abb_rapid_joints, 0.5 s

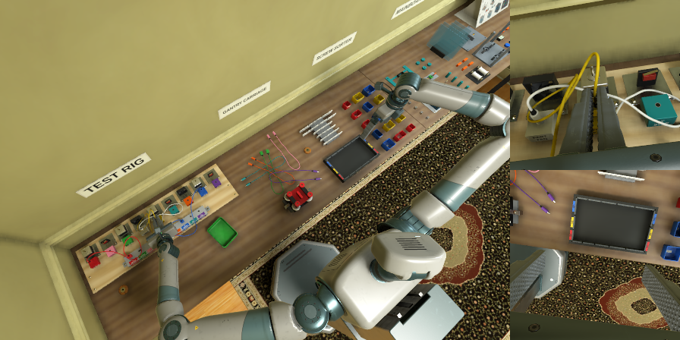R joints -5 124 15 113 124 -85 27, 435 -461 403, 0 0 -100, 0 -100 0, 128. L joints 75 66 -103 84 15 -17 81, 772 550 79, 85 0 -53, 0 -100 0, 6. Torso joints 695. Base. Camera 245 324 1353, 32 -24 -92, -59 -81 0
T_ROB_R: MoveAbsJ [-5.5,124.0,15.4,112.7,124.5,-84.5,27.2], vmax, fine, tool0;
T_ROB_R: g_MoveTo 128.0;
T_ROB_L: MoveAbsJ [74.8,66.2,-103.5,83.9,15.2,-17.3,80.7], vmax, fine, tool0;
T_ROB_L: g_MoveTo 6.4;
Set_torso [695.0];
Set_base [0.0,0.0,0.0];

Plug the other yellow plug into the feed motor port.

T_ROB_R: MoveAbsJ [-6.0,124.5,15.8,112.3,124.7,-84.4,27.1], vmax, fine, tool0;
T_ROB_L: MoveAbsJ [73.6,65.0,-104.3,82.0,16.0,-16.4,80.6], vmax, fine, tool0;
T_ROB_L: g_MoveTo 4.6;
Set_torso [693.5];
Set_base [0.0,-0.1,0.0];
